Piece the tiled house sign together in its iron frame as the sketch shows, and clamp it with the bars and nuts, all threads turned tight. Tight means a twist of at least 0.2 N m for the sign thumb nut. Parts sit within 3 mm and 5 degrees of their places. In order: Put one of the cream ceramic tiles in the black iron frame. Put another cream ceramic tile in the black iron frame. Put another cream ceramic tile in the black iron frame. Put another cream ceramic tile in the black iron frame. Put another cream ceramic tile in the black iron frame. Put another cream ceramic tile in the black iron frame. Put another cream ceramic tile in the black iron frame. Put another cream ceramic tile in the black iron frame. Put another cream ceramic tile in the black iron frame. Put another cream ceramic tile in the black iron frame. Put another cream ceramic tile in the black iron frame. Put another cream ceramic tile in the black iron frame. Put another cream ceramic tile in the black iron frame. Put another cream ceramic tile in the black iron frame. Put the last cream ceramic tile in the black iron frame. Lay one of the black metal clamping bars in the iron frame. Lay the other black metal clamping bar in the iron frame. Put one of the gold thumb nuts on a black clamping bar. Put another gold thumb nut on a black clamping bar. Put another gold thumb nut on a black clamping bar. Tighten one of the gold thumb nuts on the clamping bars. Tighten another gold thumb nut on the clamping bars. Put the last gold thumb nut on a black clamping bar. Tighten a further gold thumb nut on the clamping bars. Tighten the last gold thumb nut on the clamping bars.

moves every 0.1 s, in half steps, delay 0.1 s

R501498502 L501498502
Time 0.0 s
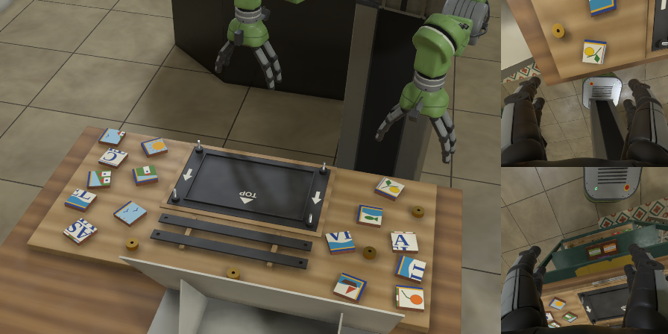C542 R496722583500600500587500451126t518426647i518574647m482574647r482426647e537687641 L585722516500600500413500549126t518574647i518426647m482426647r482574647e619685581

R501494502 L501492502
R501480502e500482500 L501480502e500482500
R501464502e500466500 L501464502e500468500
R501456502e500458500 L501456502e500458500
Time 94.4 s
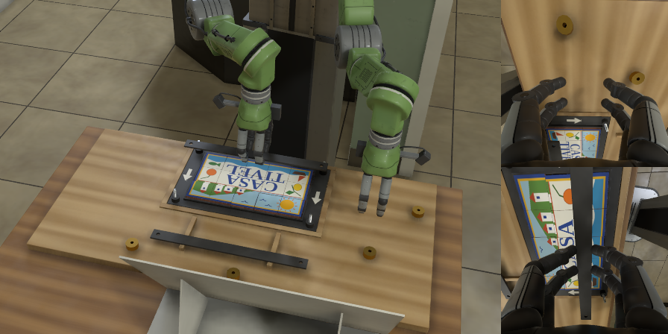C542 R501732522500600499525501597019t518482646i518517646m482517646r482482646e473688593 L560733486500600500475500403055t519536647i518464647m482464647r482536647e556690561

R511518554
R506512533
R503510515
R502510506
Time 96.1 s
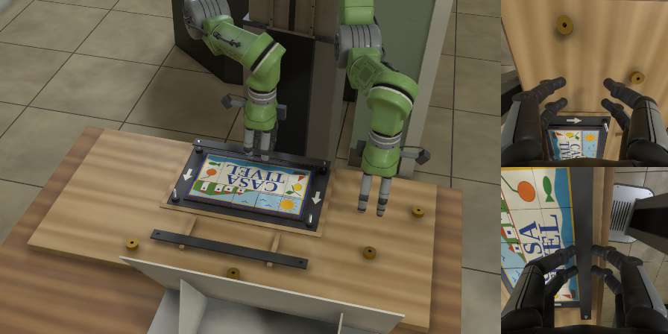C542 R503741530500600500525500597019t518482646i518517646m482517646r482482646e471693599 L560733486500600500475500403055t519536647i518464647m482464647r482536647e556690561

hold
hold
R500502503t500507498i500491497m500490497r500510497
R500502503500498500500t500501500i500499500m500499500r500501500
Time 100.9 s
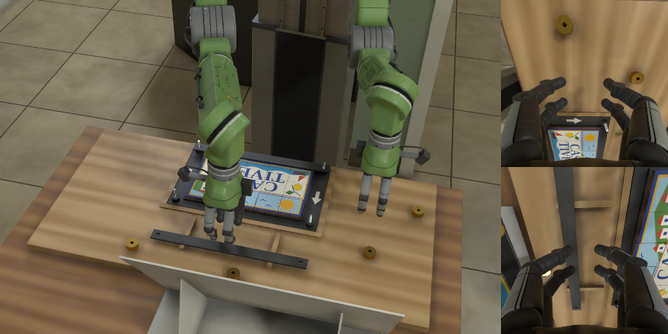C542 R485737469500600500525500597031t518476647i518523646m482523647r482477647e477671546 L560733486500600500475500403055t519536647i518464647m482464647r482536647e563691562

R500494490
R504492478
R505496472
R504502475
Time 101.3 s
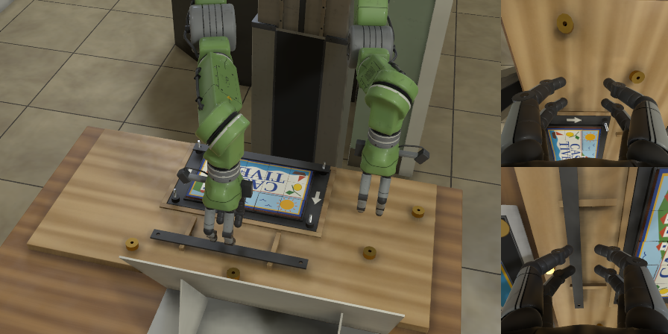C542 R485737465500600500525500597031t518476647i518523646m482523647r482477647e478666541 L560733487500600500475499403055t519536647i518464647m482464647r482536647e563691562

R502502486
R500498497
hold
hold
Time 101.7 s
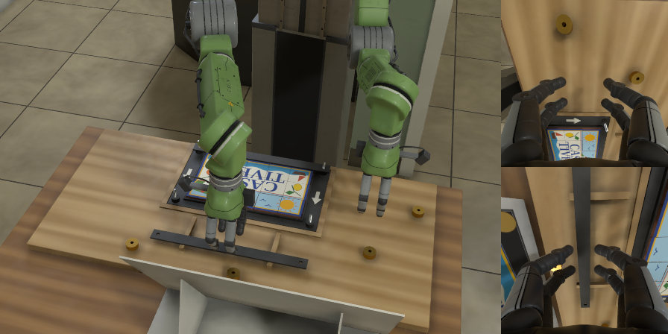C542 R486737462500600500525500597031t518476647i518523646m482523647r482477647e478663539 L560733486500600500475500403055t519536647i518464647m482464647r482536647e563691562

hold
hold
R498518501
R498534501498500501500
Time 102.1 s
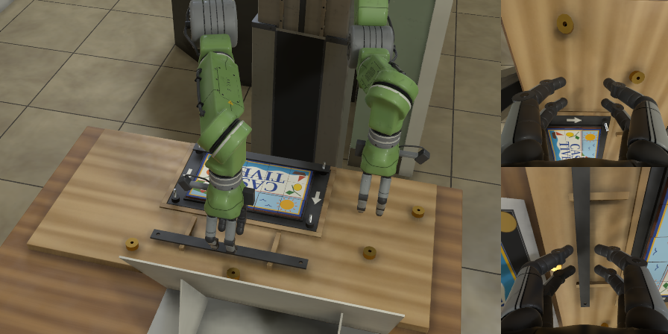C542 R486738462500600500525500597031t518476647i518523646m482523647r482477647e478663538 L560733486500600500475500403055t519536647i518464647m482464647r482536647e563691562

R498534504
R501522504
R498510504
R498502504
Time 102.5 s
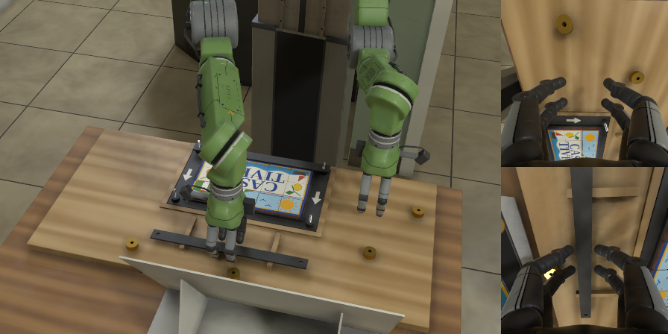C542 R486744462500600500525500597031t518476647i518523646m482523647r482477647e479663537 L560733486500600500475500403055t519536647i518464647m482464647r482536647e563691562

hold
hold
Rt500505500i500496500m500495500r500505500
hold
Rt500505500i500495500r500505500
